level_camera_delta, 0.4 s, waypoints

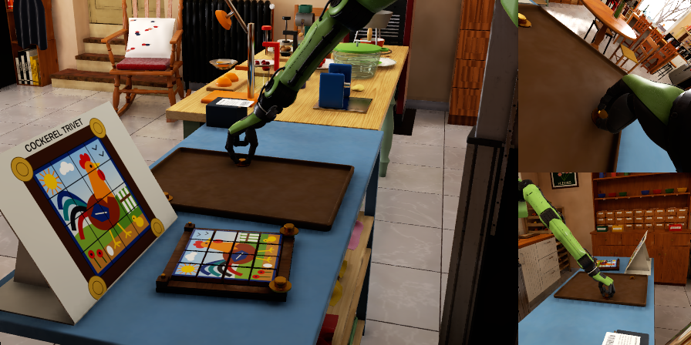R -44 581 1564, 0 100 0, -96 0 28, 16, tips 15 29 124, 24 59 125, 6 61 125, -10 40 65. Base. Camera 605, 0 37 93, 100 -1 0

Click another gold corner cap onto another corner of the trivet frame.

R500488500501500499484t501509498i499495499m500496498r500500495
